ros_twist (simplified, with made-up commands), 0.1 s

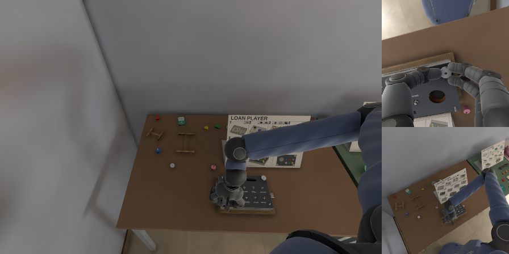R 405 -247 60, 0 1 -100, 53 85 1, 11, tips 0 -19 158, 15 14 161, -15 16 161. Base. Camera 133 -25 924, 66 -15 -74, -23 -97 0

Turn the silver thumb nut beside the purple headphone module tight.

twist: {linear: {x: 0.000, y: 0.000, z: 0.000}, angular: {x: -0.03, y: 0.00, z: -1.77}}
gripper: {position: 0.000}
thumb: {thumb_x: 0.000, thumb_y: 0.000, thumb_z: 0.000}
index: {index_x: 0.000, index_y: 0.000, index_z: 0.000}
middle: {middle_x: 0.000, middle_y: 0.000, middle_z: 0.000}
cmd_vel: {linear: {x: 0.000, y: 0.000}, angular: {z: 0.00}}
